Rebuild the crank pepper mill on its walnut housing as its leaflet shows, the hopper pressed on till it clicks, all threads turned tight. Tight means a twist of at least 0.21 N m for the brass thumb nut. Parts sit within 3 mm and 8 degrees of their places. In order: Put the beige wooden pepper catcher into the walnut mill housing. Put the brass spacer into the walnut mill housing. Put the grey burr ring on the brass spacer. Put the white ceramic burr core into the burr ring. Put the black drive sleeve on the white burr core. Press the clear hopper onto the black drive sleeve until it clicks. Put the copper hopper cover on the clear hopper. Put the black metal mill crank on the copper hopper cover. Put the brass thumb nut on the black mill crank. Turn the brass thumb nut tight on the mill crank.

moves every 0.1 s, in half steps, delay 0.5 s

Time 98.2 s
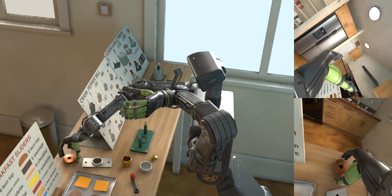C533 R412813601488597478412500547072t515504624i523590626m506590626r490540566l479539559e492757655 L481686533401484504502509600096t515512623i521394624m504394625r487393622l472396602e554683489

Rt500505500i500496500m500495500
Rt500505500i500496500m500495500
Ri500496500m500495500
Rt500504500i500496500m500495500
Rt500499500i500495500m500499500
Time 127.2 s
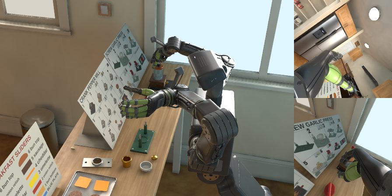C533 R511767737456590501502500600030t515524625i524569626m507569625r490540566l479539559e601755712 L482686533401484504502509600096t515512623i521394624m504394625r487393622l472396602e554682490

B475448500
B475450500
B478455500
B482463500
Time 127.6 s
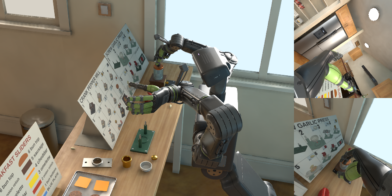C533 R517767747456590501502500600030t515524625i524569626m507569625r490540566l479539559e606755720 L488686543401484504502509600096t515512623i521394624m504394625r487393622l472396602e559682498

B488474500
B494487499
hold
hold
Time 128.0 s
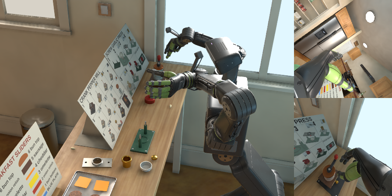C533 R532768768456590501502501600030t515524625i524569626m507569625r490540566l479539559e620755740 L503686565401484504502510600096t515512623i521394624m504394625r487393622l472396602e573682518

hold
hold
hold
hold
